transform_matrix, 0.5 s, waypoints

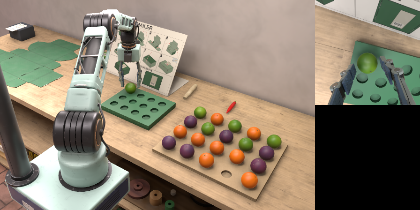R 615 301 76, -1 0 -100, 49 -87 0, 62. Base. Camera -402 -537 842, 69 46 -56, 56 -83 0
matrix: 0.870 0.493 -0.005 0.615 0.493 -0.870 0.001 0.301 -0.004 -0.004 -1.000 0.076; gripper: 0.062
base: 0.000 0.000 0.000

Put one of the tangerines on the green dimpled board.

matrix: 0.928 0.372 0.000 0.577 0.372 -0.928 0.002 0.215 0.001 -0.002 -1.000 0.126; gripper: 0.067
